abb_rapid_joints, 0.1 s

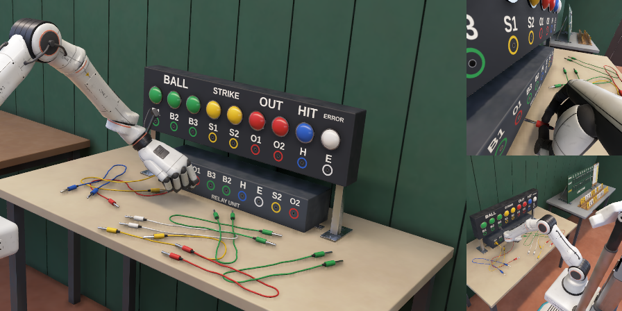R joints -4 44 91 -81 50 143, 794 -95 39, 49 0 -87, -1 -100 0, 0, tips 24 52 154, 26 79 156, 9 64 88, -14 61 79, -31 60 72. Torso joints 523. Base. Camera -639 -1308 755, 77 56 -30, 60 -80 7
MoveAbsJ [-3.8,44.1,90.9,-81.0,49.7,143.2], vmax, fine, tool0;
g_MoveTo 0.0;
Set_thumb [24.0,52.1,154.0];
Set_index [26.1,79.0,156.4];
Set_middle [9.3,63.6,88.4];
Set_ring [-14.3,60.7,79.4];
Set_little [-31.4,59.5,72.2];
Set_torso [522.6];
Set_base [0.0,0.0,0.0];

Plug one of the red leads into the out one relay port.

MoveAbsJ [-3.8,44.3,90.8,-81.3,49.6,143.8], vmax, fine, tool0;
Set_thumb [27.0,68.1,146.0];
Set_index [29.6,63.0,147.4];
Set_middle [9.3,64.2,87.9];
Set_ring [-14.7,60.7,79.0];
Set_little [-30.5,59.0,71.9];
